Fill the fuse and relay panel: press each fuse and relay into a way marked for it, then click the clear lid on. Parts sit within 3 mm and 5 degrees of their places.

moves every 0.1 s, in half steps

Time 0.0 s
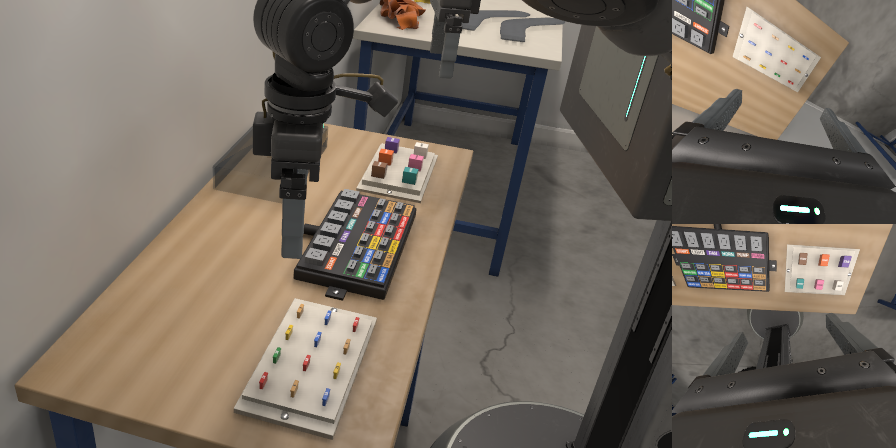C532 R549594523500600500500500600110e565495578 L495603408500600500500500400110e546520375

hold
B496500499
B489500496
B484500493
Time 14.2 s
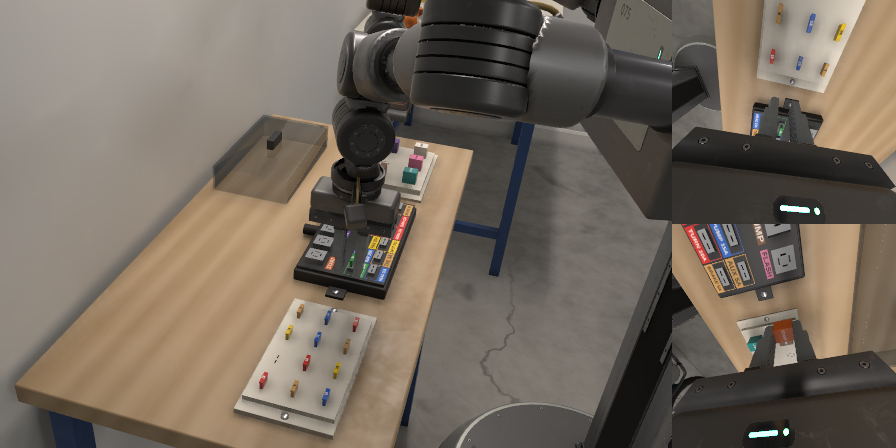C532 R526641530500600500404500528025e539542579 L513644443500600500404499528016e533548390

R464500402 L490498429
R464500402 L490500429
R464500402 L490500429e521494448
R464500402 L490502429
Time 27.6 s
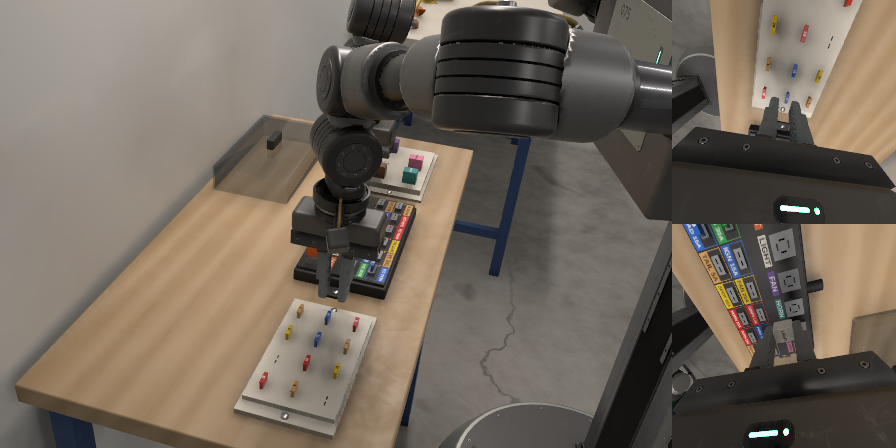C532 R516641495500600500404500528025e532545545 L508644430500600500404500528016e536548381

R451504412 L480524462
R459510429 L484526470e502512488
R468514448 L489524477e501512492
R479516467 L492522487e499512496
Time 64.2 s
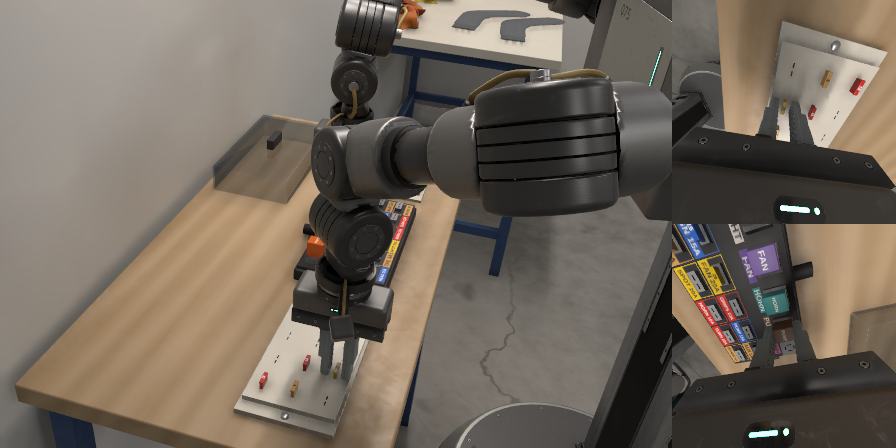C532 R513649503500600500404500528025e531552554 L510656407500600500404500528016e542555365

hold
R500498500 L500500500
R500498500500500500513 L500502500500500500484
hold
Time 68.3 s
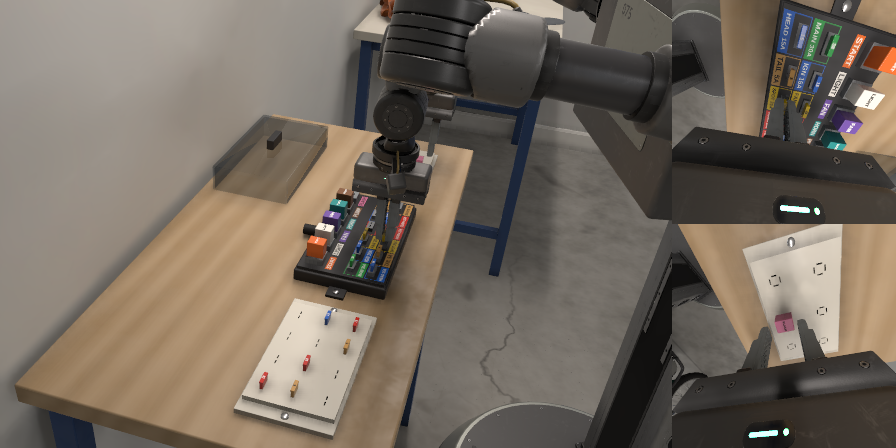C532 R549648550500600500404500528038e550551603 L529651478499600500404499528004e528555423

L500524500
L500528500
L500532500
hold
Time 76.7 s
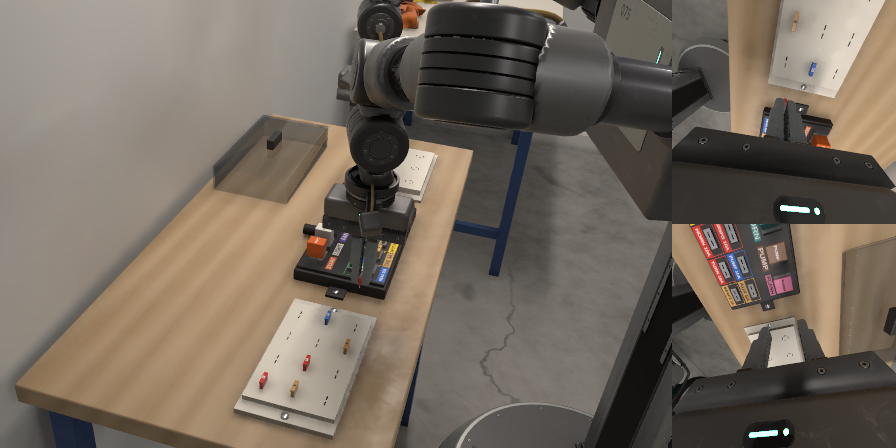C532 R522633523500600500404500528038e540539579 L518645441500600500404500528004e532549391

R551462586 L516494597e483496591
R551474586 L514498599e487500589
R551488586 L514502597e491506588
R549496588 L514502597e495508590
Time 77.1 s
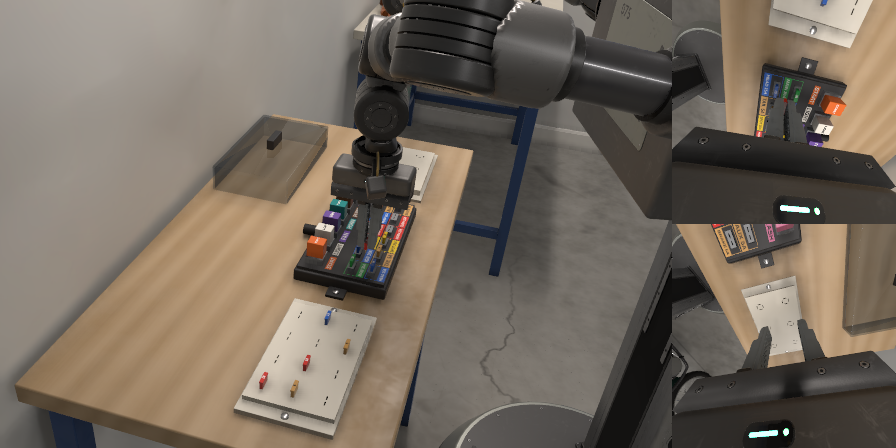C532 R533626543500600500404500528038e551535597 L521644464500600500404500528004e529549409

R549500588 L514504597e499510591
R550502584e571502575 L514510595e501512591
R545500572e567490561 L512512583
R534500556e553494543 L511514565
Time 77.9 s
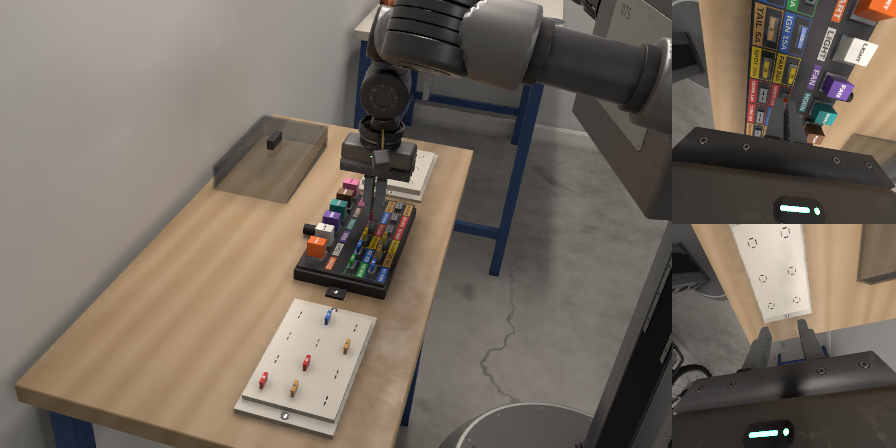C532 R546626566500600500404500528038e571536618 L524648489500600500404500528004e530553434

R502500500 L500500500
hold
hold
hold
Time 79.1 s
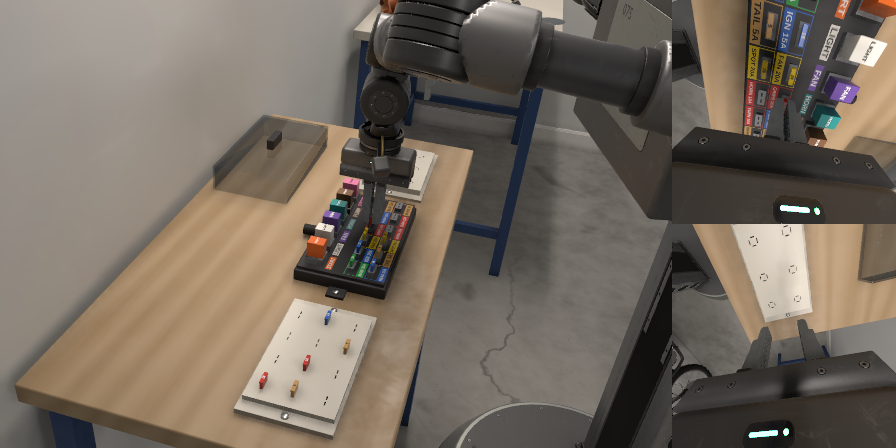C532 R547626566500600500404500528038e570536618 L524651490500600500404500528004e530555435

L500530498
L500530498
L500528498
hold
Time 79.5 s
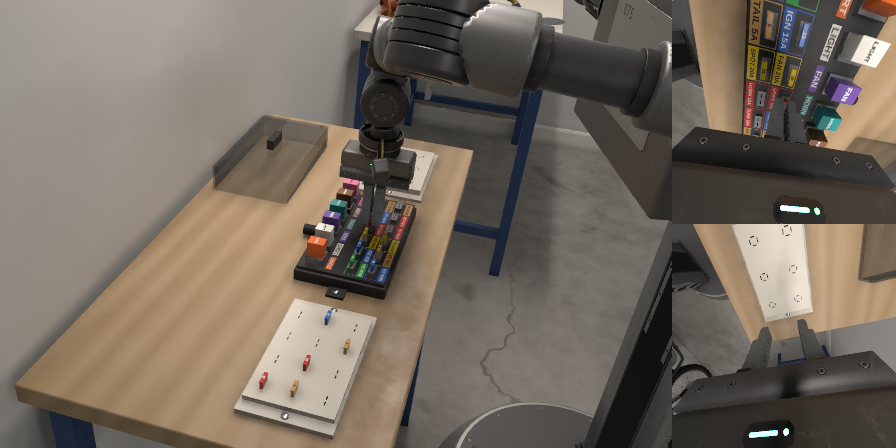C532 R547626566500600500404500528038e570536618 L524652490499600500404499528004e530556435

hold
L500516498
L500506498
L500502500
L500500500500500500512
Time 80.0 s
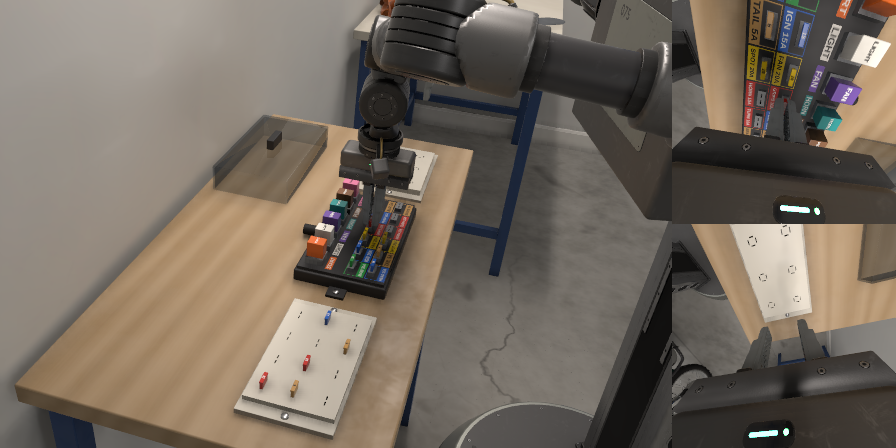C532 R546626566500600500404500528038e571536618 L524652490500600500404500528004e530556435

hold
hold
hold
L500496498
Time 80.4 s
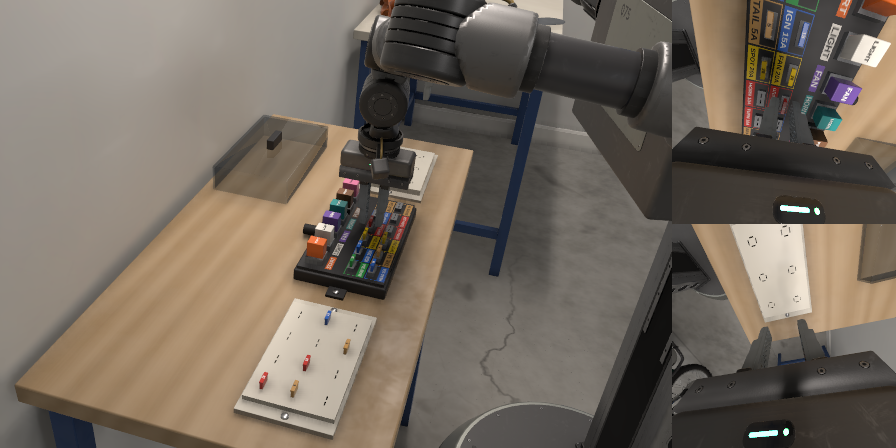C532 R546626566500600500404500528038e571536618 L524652490500600500404500528016e530556435

L500488498
L499476496
L496470484
L489468467
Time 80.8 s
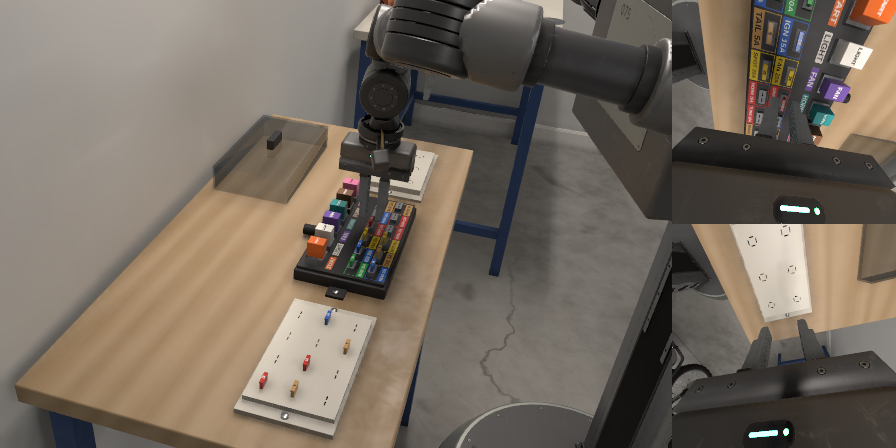C532 R546626567500600500404500528038e571536618 L524647488500600500404500528016e530553433

L484474448
L478482430
L474492417e495484424
L472498407e498484417
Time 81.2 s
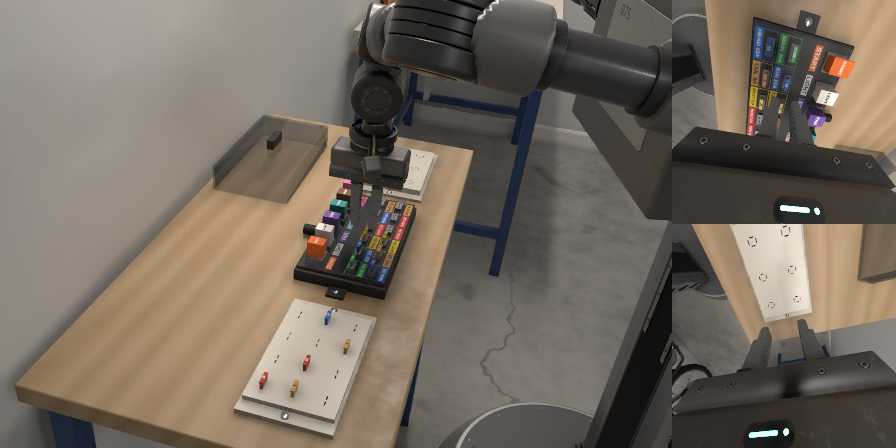C532 R546626566500600500404500528038e571536618 L520644475500600500404500528016e529550420

L470500403
R500500500 L470500401
L470500401
L470500403
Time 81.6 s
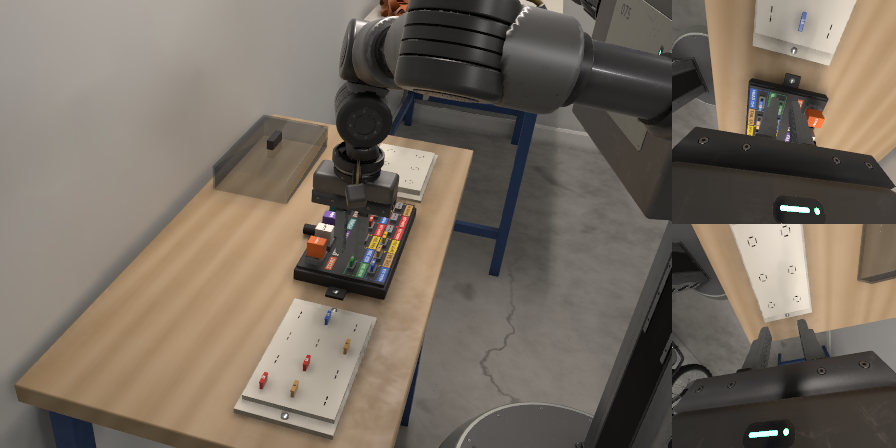C532 R546626566500600500404500528038e571536618 L513644453500600500404500528016e530548402

L470502403
L470500403
L470500403e520492430
L470500403
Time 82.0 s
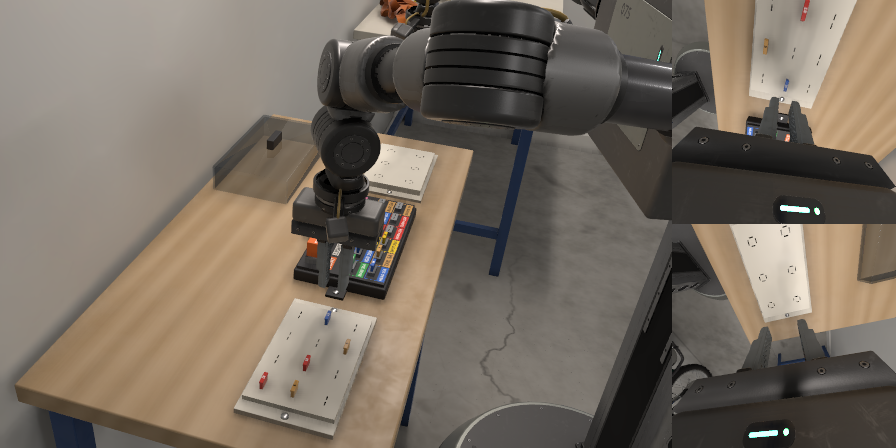C532 R546626566500600500404500528038e570536618 L507644433500600500404500528016e534548386

L470510405
L470522405
L474528417
L478526434
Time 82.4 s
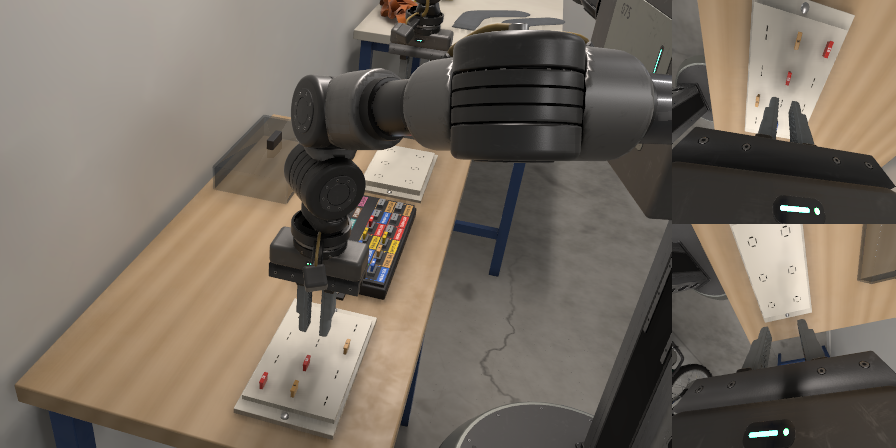C532 R546626566500600500404500528038e570536618 L502648415500600500404500528016e538550375

L486524458
L492520473
L496512486
hold
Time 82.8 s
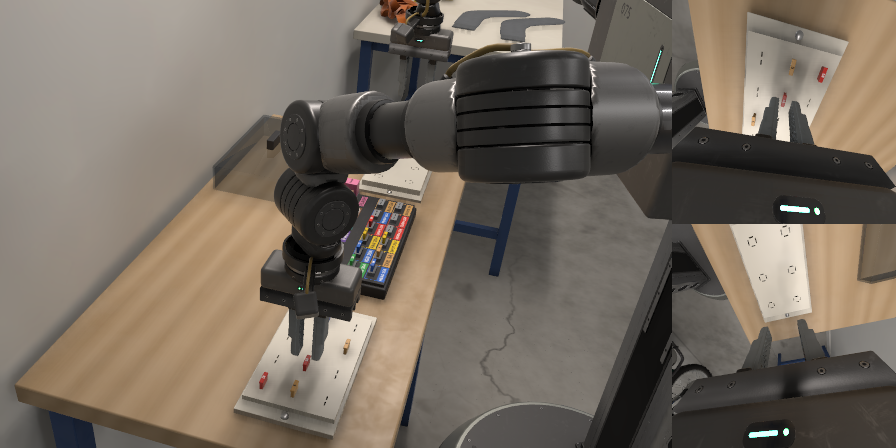C532 R546626566500600500404500528038e570536618 L500651410500600500404500528016e539553372

hold
L502500500
hold
L500500500
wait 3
L502514500
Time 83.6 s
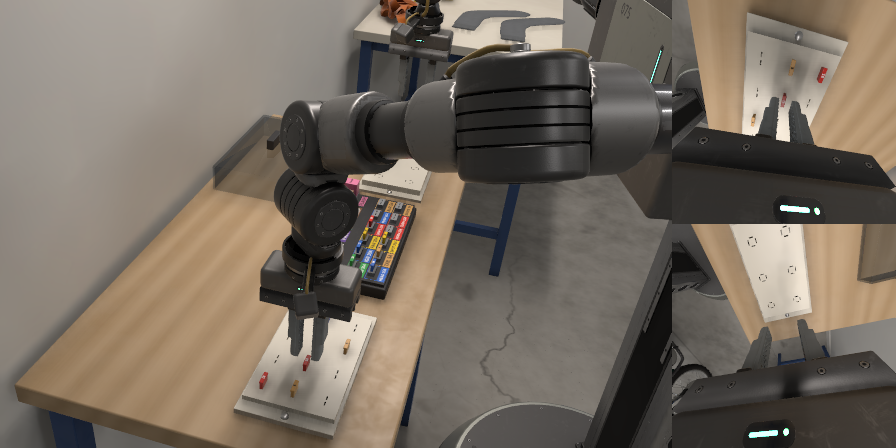C532 R546626566500600500404500528038e570536618 L500651410500600500404500528016e539553372

L502526500
L500528500e495512507
L498516500
L500506500
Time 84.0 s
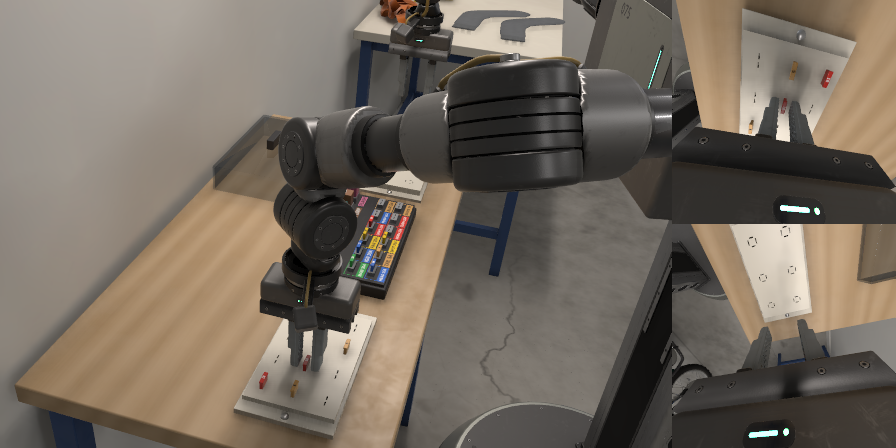C532 R546626566500600500404500528038e570536618 L500656410500600500404500528016e538555373

hold
hold
L500500500500500500484
hold
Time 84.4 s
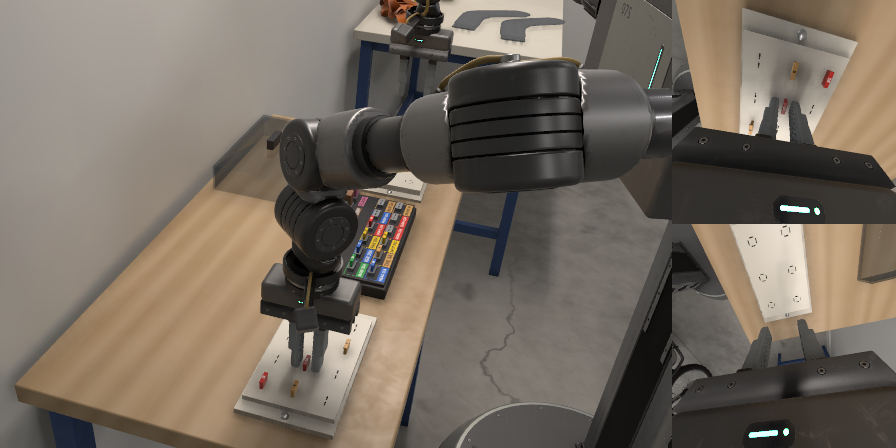C532 R546626566500600500404500528038e570536618 L501656410500600500404500528015e538555373

hold
hold
L500496498
L500486498
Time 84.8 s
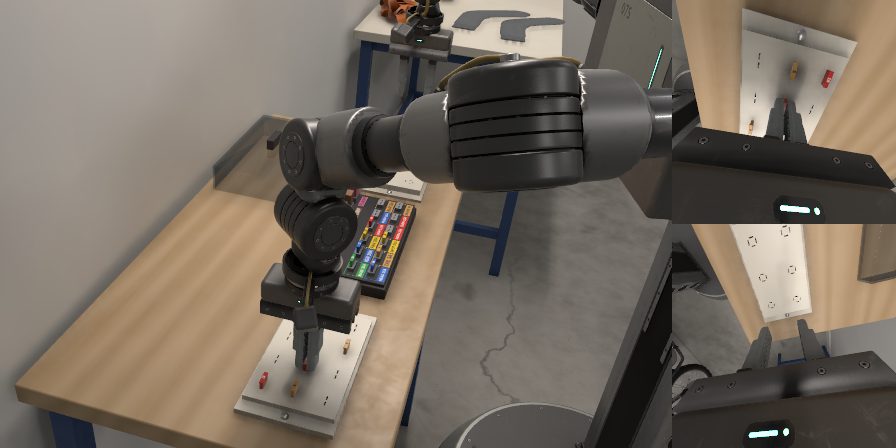C532 R546626566500600500404500528038e570536618 L500656410500600500404500528004e538555373

L500472502
L506462515
L515456532
L522458553
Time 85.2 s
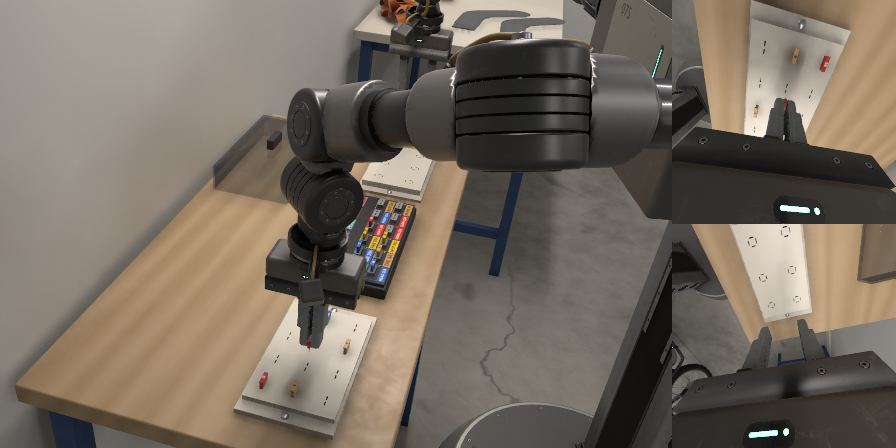C532 R546626566500600500404500528038e570536618 L502648414500600500404500528004e539551373

L530466566
L534478582
L537488588e481488553
L540494595e479492562
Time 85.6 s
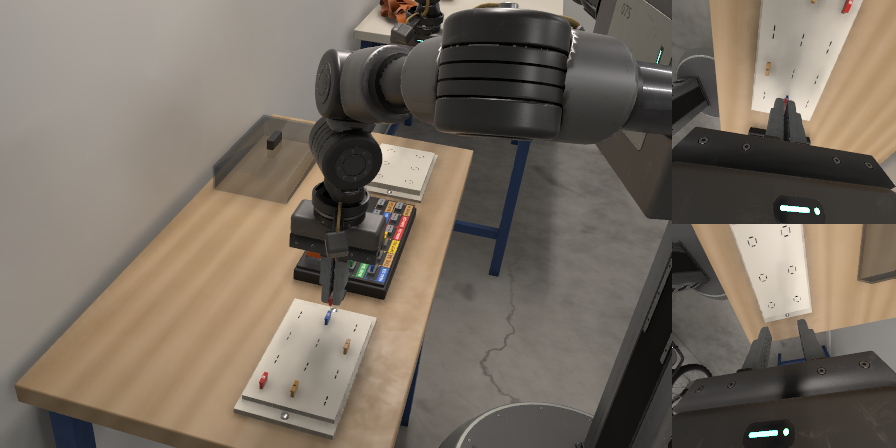C532 R546626566500600500404500528038e570536618 L509644431500600500404500528004e536548381

L542498595e479496566
L542500593
L542502595
L540500593
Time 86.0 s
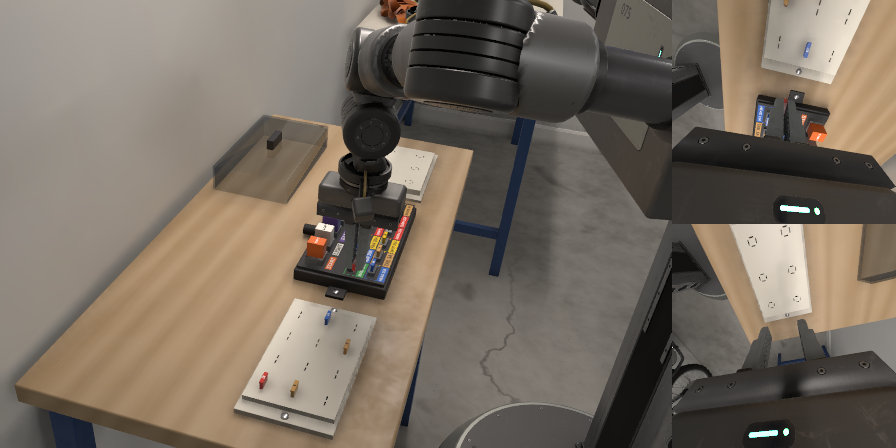C532 R546626566500600500404500528038e570536618 L517644450500600500404500528004e531548395

L540500593
L540498593e492498582
L540500593
L540504595
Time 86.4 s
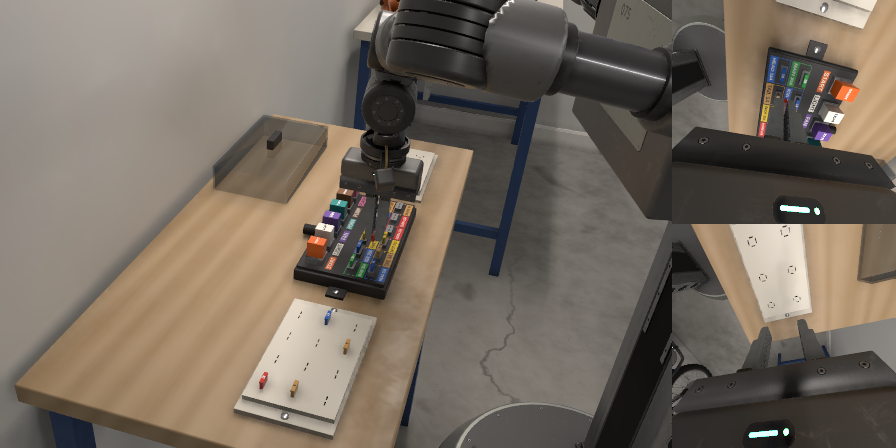C532 R546626566500600500404500528038e570536618 L525644469500600500404500528004e529548412

L539510591
L534512578
L527514563
L518516542
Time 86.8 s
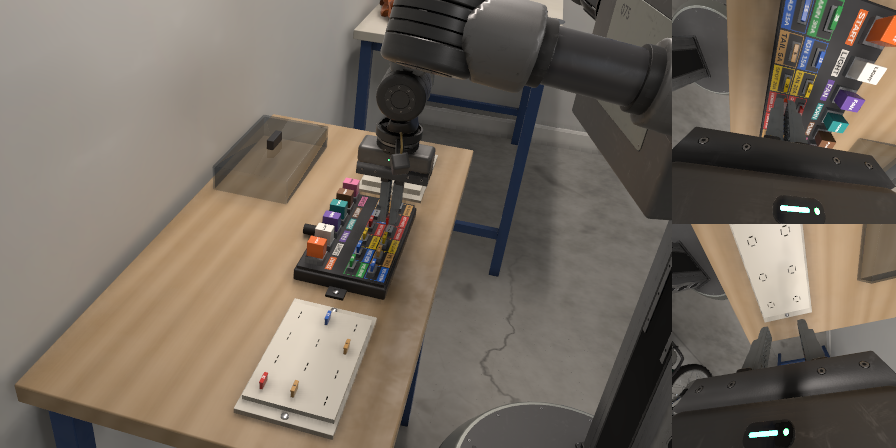C532 R546626567500600500404500528038e570536618 L531647485500600500404500528004e529552428

L512514529
L506510513
hold
hold
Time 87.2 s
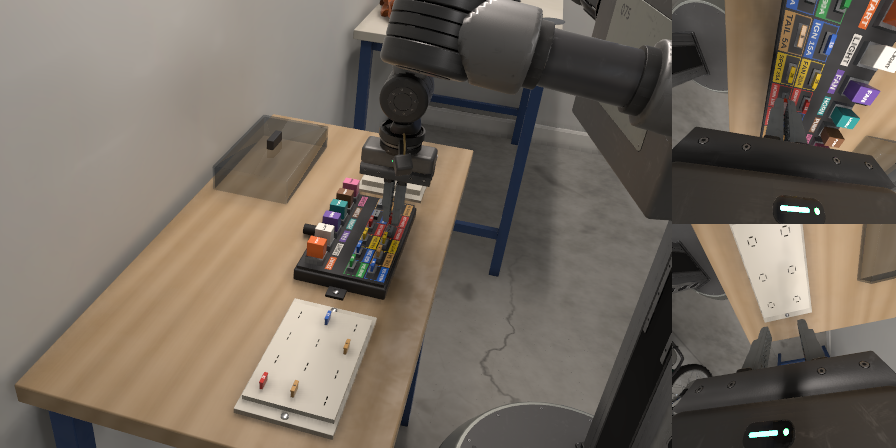C532 R546626566500600500404500528038e570536618 L532648487500600500404500528004e530554432

hold
hold
L500504500
L500510500
L500514500
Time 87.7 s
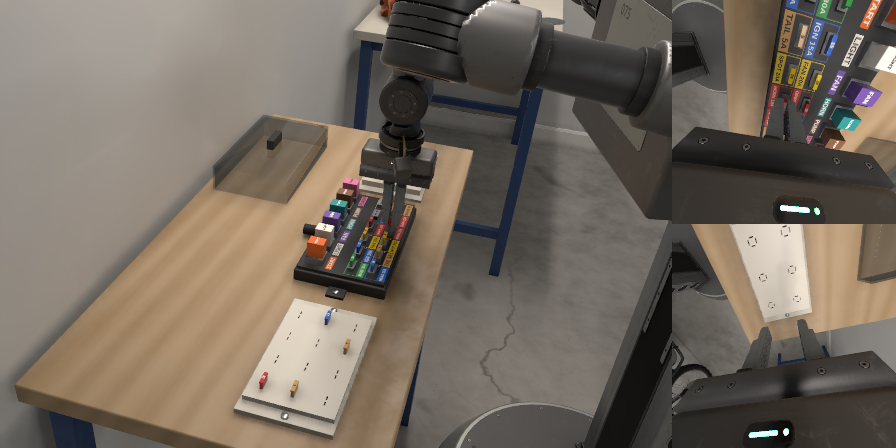C532 R546626566500600500404500528038e570536618 L532650487500600500404500528004e529554432

L500514500
L500512500
L500516500
L500520500
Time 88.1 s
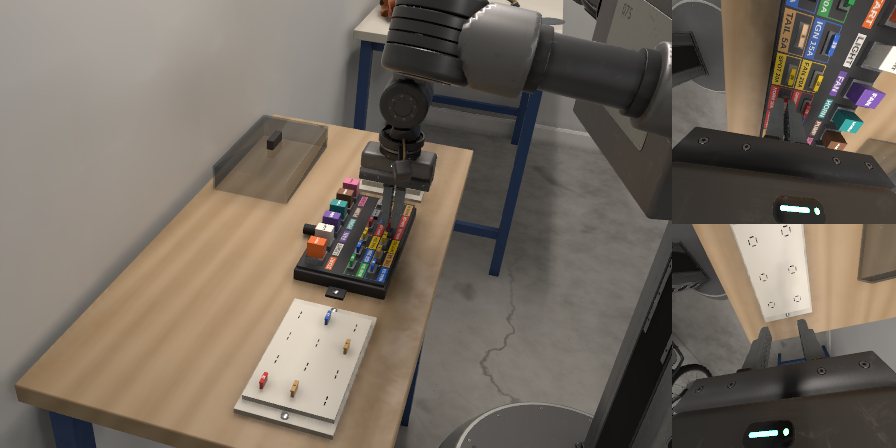C532 R547626566500600500404500528038e570536618 L532651487500600500404500528004e529556432

L500526500
L500530500
L500534500
hold
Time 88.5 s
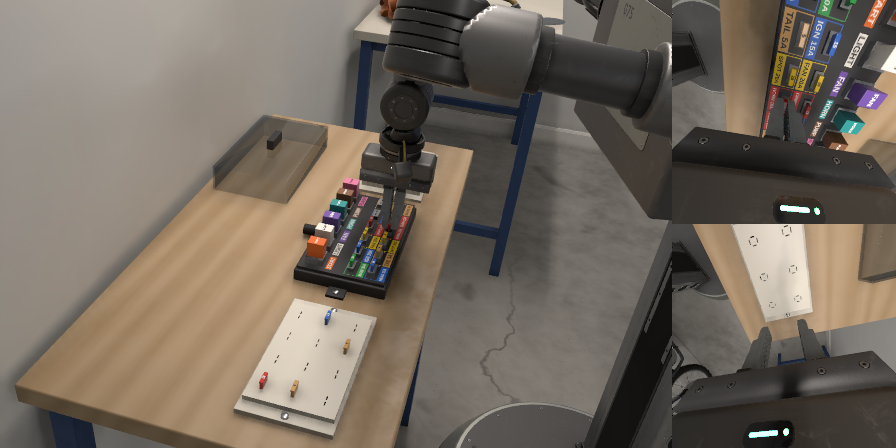C532 R547626566500600500404500528038e570536618 L532651487499600500404499528004e529556433

hold
hold
hold
L500516498e500502502
L500506498
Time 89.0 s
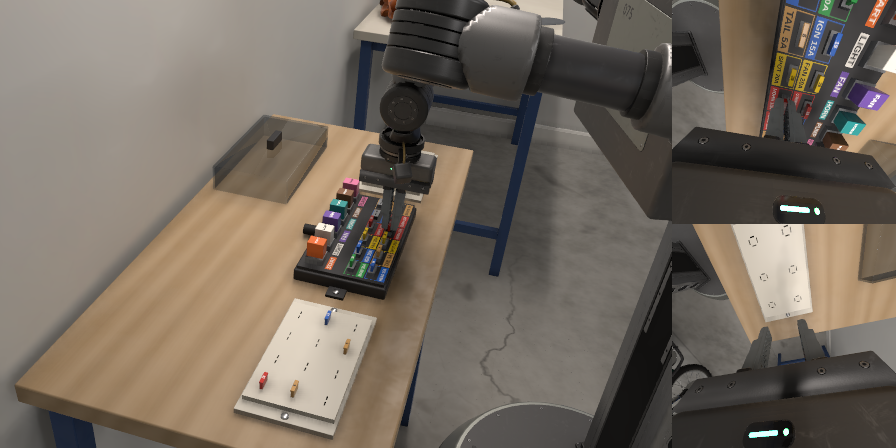C532 R547626566500600500404500528038e570536618 L532652487499600500404499528004e529556433

L500502498
L500500500500500500512
hold
hold
